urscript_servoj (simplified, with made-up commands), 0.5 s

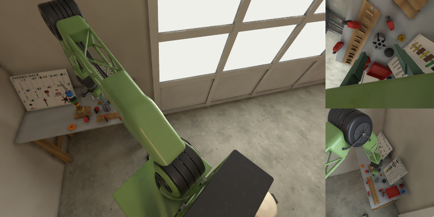R joints 2 63 98 -12 19 82, 896 -44 152, 2 -7 -100, 95 30 0, 72. Torso joints 873. Base. Camera -7 143 1066, 43 -42 -80, -70 -71 0
servoj([0.0336, 1.0914, 1.7065, -0.2010, 0.3321, 1.4238])
rq_move(78)
set_torso([0.873])
set_base([0.000, 0.000, 0.0000])

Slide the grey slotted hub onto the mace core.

servoj([0.0723, 1.1630, 1.6624, -0.0091, 0.3149, 1.2327])
